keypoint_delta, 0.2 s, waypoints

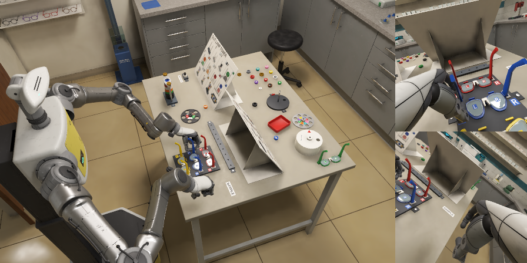R -53 1148 676, 0 100 0, 91 0 42, 12, tips 16 31 122, 18 71 123, 7 46 80, -11 43 71. L -104 1257 1007, 15 93 -35, -92 0 -38, 0, tips 18 -39 122, 19 -62 124, 7 -48 68, -12 -46 60. Base. Camera 1298, -5 74 67, 100 7 0

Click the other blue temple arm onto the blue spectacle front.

R500500500496500498504500502t500501500i500500500m500500500r500500500 L500504501503500501495500498t500491497i501509496m500500501r500501500 B500500500
